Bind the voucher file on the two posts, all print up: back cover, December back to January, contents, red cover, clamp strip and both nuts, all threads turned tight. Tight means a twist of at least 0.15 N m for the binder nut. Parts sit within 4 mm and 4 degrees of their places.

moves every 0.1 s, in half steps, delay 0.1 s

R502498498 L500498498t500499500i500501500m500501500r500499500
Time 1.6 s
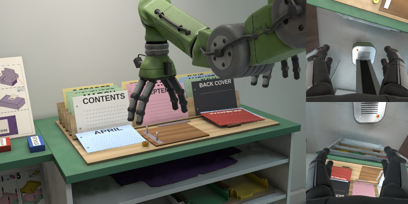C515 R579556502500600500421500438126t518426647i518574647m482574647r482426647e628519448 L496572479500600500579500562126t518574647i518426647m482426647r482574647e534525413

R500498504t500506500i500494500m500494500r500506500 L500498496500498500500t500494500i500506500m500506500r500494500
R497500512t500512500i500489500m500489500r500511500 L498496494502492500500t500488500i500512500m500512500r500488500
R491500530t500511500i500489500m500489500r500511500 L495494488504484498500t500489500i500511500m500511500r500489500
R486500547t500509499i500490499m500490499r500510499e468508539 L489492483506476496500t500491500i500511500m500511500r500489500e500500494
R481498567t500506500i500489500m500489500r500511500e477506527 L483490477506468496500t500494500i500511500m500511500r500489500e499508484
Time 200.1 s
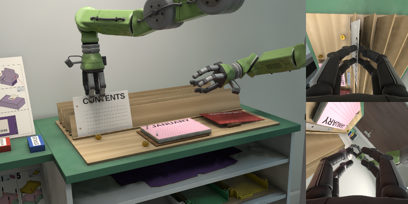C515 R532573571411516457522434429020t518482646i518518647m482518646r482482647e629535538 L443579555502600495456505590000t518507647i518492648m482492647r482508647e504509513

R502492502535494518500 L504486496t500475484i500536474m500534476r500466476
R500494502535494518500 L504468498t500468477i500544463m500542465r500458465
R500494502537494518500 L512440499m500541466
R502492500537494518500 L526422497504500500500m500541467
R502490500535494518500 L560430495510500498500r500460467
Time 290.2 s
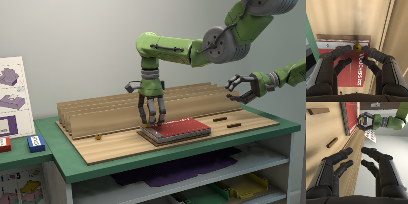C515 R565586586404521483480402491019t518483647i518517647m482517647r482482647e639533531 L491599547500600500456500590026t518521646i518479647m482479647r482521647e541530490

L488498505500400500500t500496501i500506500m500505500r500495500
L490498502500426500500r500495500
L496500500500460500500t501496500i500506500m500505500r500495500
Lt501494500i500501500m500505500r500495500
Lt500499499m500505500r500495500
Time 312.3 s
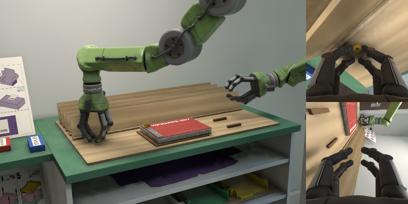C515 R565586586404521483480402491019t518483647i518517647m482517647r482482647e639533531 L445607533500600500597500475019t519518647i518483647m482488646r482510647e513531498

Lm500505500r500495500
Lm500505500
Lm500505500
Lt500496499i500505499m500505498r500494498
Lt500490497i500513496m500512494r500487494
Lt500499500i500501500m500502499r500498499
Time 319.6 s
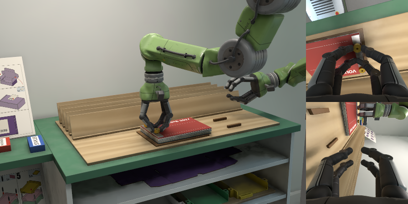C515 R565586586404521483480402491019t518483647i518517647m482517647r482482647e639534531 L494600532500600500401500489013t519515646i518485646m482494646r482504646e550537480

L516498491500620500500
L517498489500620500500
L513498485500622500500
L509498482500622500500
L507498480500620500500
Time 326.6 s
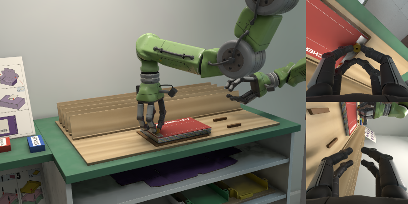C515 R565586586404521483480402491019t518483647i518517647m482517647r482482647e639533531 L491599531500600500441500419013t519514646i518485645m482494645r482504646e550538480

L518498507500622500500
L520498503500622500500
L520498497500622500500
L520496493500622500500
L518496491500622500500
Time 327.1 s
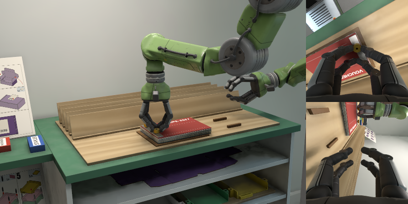C515 R565586586404521483480402491019t518483647i518517647m482517647r482482647e639533531 L495600533500600500400500503013t519514646i518485645m482494645r482504646e551536479

L515498487500622500500
L513498485500622500500
L509498482500622500500
L505498480500622500500
L501498480500622500500
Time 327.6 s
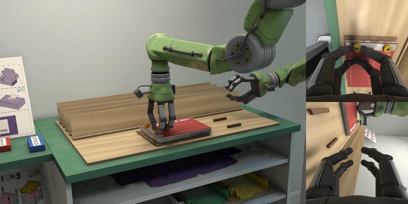C515 R566586586404521483480402491019t518483647i518517647m482517647r482482647e639533531 L499599530500600500466500594013t518514646i518485645m482494645r482504646e554534476

L497496480500622502500
L493496482500622502500
L491498482500620500500
L491498488500598500500
L492496492500572500500t500487495i500518493m500518491r500480490
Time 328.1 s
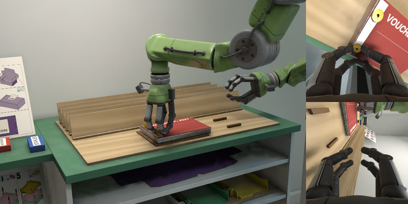C515 R566586586404521483480402492019t518483647i518517647m482517647r482482647e639533531 L498599525500600500566500575013t518514646i518485645m482494645r482504646e556531475

L494494496500540500500t500496498i500506498m500506497r500493497
L498494498500512500500t500501500i500499500m500499500r500501500
L504496500500478502500t500501500m500499500
L508496502500450502500t500501500i500498500m500499500r500502500
L512498507500418500500t500501499i500498499m500498499r500502499
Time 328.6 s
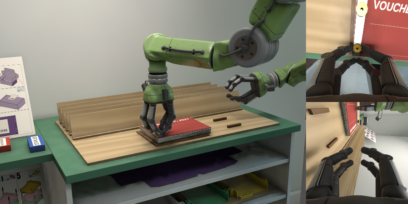C515 R565586586404521483480402491019t518483647i518517647m482517647r482482647e639533531 L497599524500600500584500554018t518517647i518483646m482492646r482506647e556530475

L511500513502392500500t500505500i500494500m500493500r500507500
L509500514502380500500t500506500i500494500m500489500r500513500
L505500516500378500500t500504500i500495501m500490501r500513500
L501498516500378500500t500500501i500499501r500509500
L497500516500378500500t500498500i500502500
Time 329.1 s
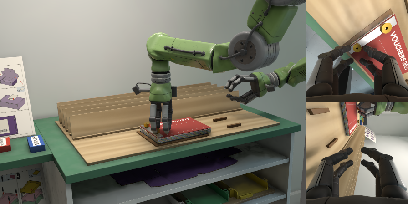C515 R565586586404521483480402491019t518483647i518517647m482517647r482482647e639533531 L499599528500600500510500600030t518523646i518477646m482482646r482517646e555533475

L495500516500378500500i500503500
L491498514500378500500i500502500
L487498511500378500500
L484498507500378500500
L484500503500378500500
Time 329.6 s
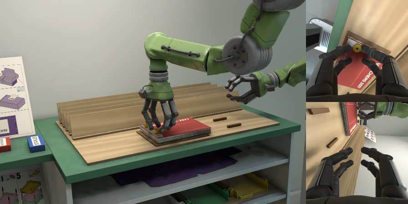C515 R565586586404521483480402491019t518483647i518517647m482517647r482482647e639533531 L497599532500600500417500556026t518521646i518479646m482480646r482521646e552536478

L484500499500380500500
L484498497500380500500
L482498493500378502500
L485498489500378502500
L487500485500378500500
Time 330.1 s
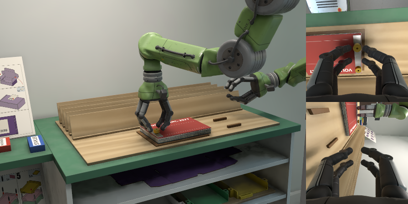C515 R565586586404521483480402491019t518483647i518517647m482517647r482482647e639533531 L492599532500600500411500454026t518521646i518479646m482480646r482521646e549538480

L491498484500378500500
L495498482500378500500
L499498480500380500500
L501500480500380500500
L505500480500378500500
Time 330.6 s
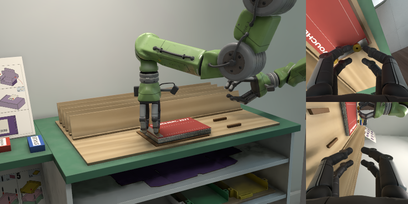C515 R565586586404521483480402491019t518483647i518517647m482517647r482482647e639533531 L490599528500600500499500400026t518521646i518479646m482480646r482521646e550540480

L509500482500378500500
L515500485500378500500
L517498487500382500500t500498500i500502500m500502500r500498500
L514498491500402500500t500496500i500504500m500505500r500496500
L510500494500428500500t500496500i500504500r500496500
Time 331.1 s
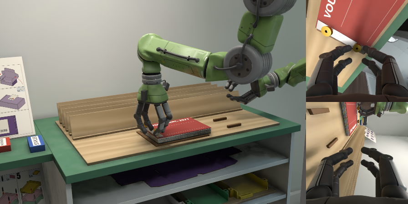C515 R565586586404521483480402491019t518483647i518517647m482517647r482482647e639533531 L492599524500600500587500451025t518520646i518479646m482480646r482521646e553541477

L506500498500462500500t500496500i500505500m500505500r500496500
L504500498500486500500t500496500i500505500m500505500r500495500
Lt500501500i500500501m500505500
L500498498i500499500m500505500r500495500
Lm500505500r500495500
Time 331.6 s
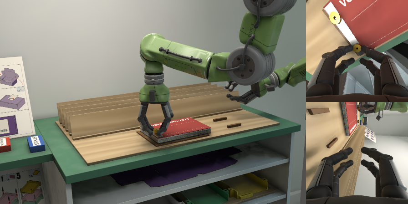C515 R565586586404521483480402491019t518483647i518517647m482517647r482482647e639533531 L494599524500600500599500483017t518516647i518483647m482487647r482514646e555541476

L500500498500504500500m500505500r500495500
L500502498500510500500m500505500r500495500
L500502498500512500500m500504500r500495500
L500502498500510500500i500501500m500501500r500498500
L500500498500506502500t500493498i500512496m500510495r500490495
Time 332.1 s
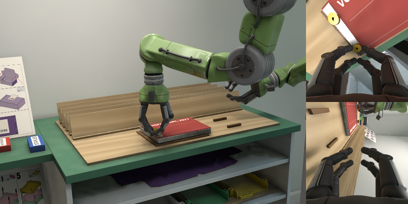C515 R565586586404521483480402491019t518483647i518517647m482517647r482482647e639533531 L494599523500600500598500479019t518518646i518482647m482493647r482508647e554541476

Lt500486494i500521491m500520489r500481489
L500498498500502500500t500482492i500527487m500526485r500475485
hold
L502498500500500500500m500524486
L500498500500504500500
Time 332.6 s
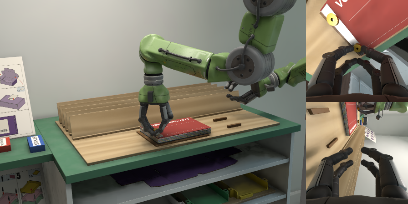C515 R565586586404521483480402491019t518483647i518517647m482517647r482482647e639533531 L493599523500600500597500475013t518515646i518486646m482496646r482506645e554541476

L498498500500524500500i500524488
L494498502500550500500
L490498506500582500500
L488498509500606500500
L489498512502618500500
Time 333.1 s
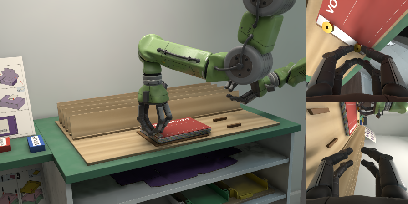C515 R565586586404521483480402491019t518483647i518517647m482517647r482482647e639533531 L492600524500600500588500452013t518515646i518486646m482496646r482506645e553541477

L491498514502622500500
L495498516500622500500e490486510
L499498516500622500500
L505498516500622500500
L507498516500622500500
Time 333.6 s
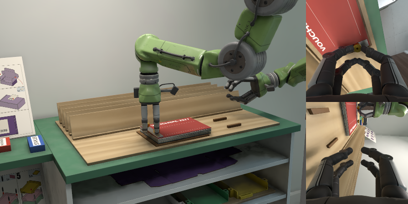C515 R565586586404521483480402491019t518483647i518517647m482517647r482482647e639533531 L490600528500600500492500400013t518515646i518486646m482496646r482506645e550539480

L511498515500622500500
L514496511502622500500
L516496507502622500500
L518498505500622500500
L518498501500622500500
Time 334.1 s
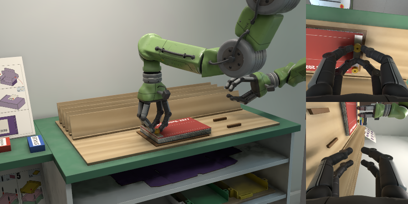C515 R565586586404521483480402492019t518483647i518517647m482517647r482482647e639533531 L493599532500600500408500460013t519515646i518486646m482496646r482506645e550537480

L518498497500622500500
L518498493500624500500
L517496489500624500500
L513498487500622500500
L509498482500622500500
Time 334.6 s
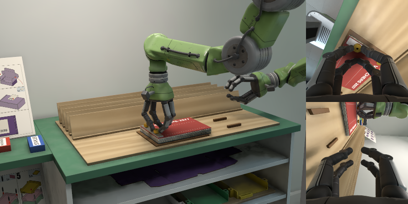C515 R566586586404521483480402491019t518483647i518517647m482517647r482482647e639533531 L497600532500600500416500554013t518515646i518486646m482496646r482506645e552535478

L507498482500622500500
L503496480500622500500
L499496480502622500500
L495498480502622500500
L493498482500622500500
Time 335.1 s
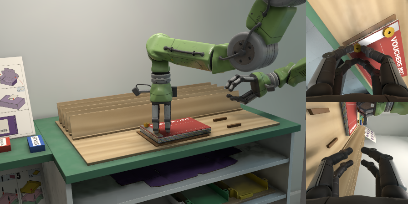C515 R565586586404521483480402491019t518483647i518517647m482517647r482482647e639533531 L499599527500600500518500598013t518515646i518486646m482496646r482506645e555533475

L489498483500618500500
L488498489500598500500
L492498492500572502500t500487495i500519492m500518490r500482491
L496496496500540502500t500496498i500507498m500507497r500494497
L500494498500512500500t500501500i500499500m500499500r500501500
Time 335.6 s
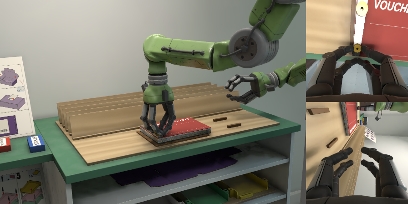C515 R565586586404521483480402491019t518483647i518517647m482517647r482482647e639533531 L497600524500600500589500546013t518515646i518486646m482496646r482506646e556530475

L504494500500478500500t500501500m500499500r500501500e500494500
L508496502500450500500t500501500i500499500m500498500r500501500
L512498507502418500500t500502500i500498500m500498500r500502500
L514500511500394500500t500506500i500494500m500493500r500507500
L511500515500380500500t500507500i500493499m500488500r500511500
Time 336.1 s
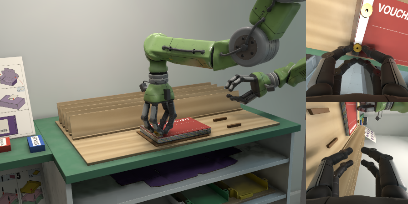C515 R565586586404521483480402491019t518483647i518517647m482517647r482482647e639533531 L497599524500600499580500560018t518518646i518483647m482493646r482508646e556530475

L507500516500378500500t500504500i500496500m500488500r500510500
L503500516500378500500t500499500i500499500
L499498516500378500500t500497500i500501500
L495498516500376500500r500502500
L493498514500378500500i500501500
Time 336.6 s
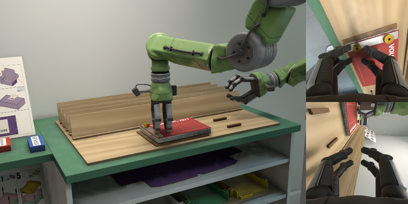C515 R565586586404521483480402491019t518483647i518517647m482517647r482482647e639533531 L499599529500600500477500597028t518522646i518478646m482480646r482520646e554533476

L489498514500378500500
L486500509500378500500
L484500505500378500500
L484498501500378500500
L482498497500378500500
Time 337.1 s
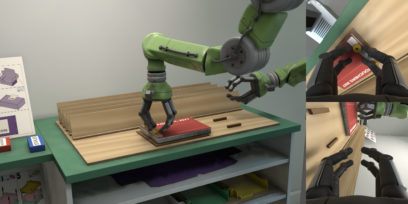C515 R565586586404521483480402491019t518483647i518517647m482517647r482482647e639533531 L496599532501600500406501535026t518521646i518479646m482480646r482521646e551536479

L482498493500378500500
L484500491500378500500
L487500487500378500500
L489498485500378500500
L493498482500378500500
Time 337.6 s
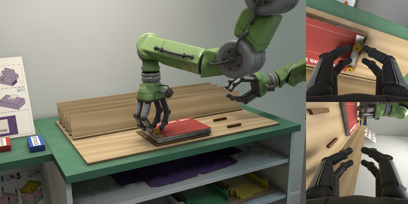C515 R565586586404521483480402491019t518483647i518517647m482517647r482482647e639533531 L491599531500600500425501434026t518521646i518479646m482479646r482521646e549538480

L497498480498378500500
L501500480498378500500
L505500480500378500500
L509500480500378500500
L511498483500378500500
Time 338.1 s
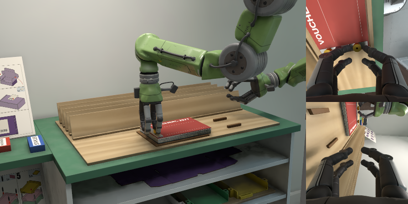C515 R565586586404521483480402491019t518483647i518517647m482517647r482482647e639533531 L490599527500600500523500403026t518521646i518479646m482479646r482521646e551540479

L513498487500382500500t500498500i500502500m500502500r500498500
L514500491500402500500t500496500i500504500m500504500r500496500
L512500495500428500500t500496500i500504500m500504500
L506498496500460500500t500496500i500504500m500504500r500496500
Lt500496500i500504500m500504500r500496500
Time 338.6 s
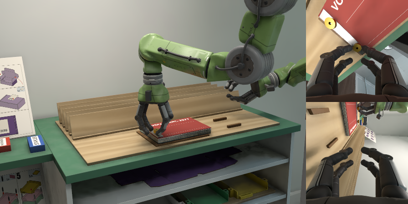C515 R565586586404521483480402491019t518483647i518517647m482517647r482482647e639533531 L493599524500600500593500464021t518519646i518481646m482482646r482519646e554541477

Lt500496500i500504500m500504500r500496500
Lt500501500i500499500m500504500r500496500
Li500499500m500504500r500496500
L500502500500508502500m500504501r500496501
L498504500500514502500m500505500r500496500
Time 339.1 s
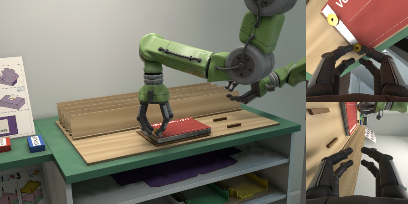C515 R565586586404521483480402491019t518483647i518517647m482517647r482482647e639533531 L493599523500600500597500475018t518517647i518483647m482488646r482512646e554541476

L498504500500518500500m500505500r500495500
L498502498500516500500m500506500r500495500
L500500498500510500500m500504500r500495500
L502500498t500493498i500510497m500509496r500492496
Lt500485494i500521491m500519489r500482489
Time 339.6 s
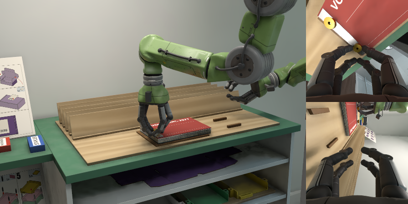C515 R565586586404521483480402491019t518483647i518517647m482517647r482482647e639533531 L493600524500600500593500463019t518518647i518483647m482494648r482507647e554541477

Lt500481492i500527487m500526484r500475485
hold
L500498500500504500500
L498498500500524500500
L494498502500550500500
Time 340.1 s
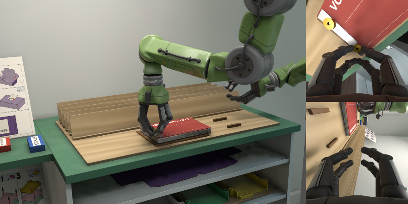C515 R565586586404521483480402491019t518483647i518517647m482517647r482482647e639533531 L493600524500600500592500461013t518515646i518486646m482496646r482506646e554541477

L490498506500582500500
L490498510500604500500
L491498514500616500500
L493498516502620500500
L497498516502622500500
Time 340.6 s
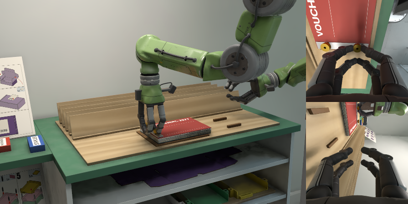C515 R565586586404521483480402492019t518483647i518517647m482517647r482482647e639533531 L490600526500600500534500406013t518515646i518486646m482496646r482506646e551540479

L501498516502620500500
L505498516500620502500
L509498514500620502500
L513498513500620500500
L516498509500620500500
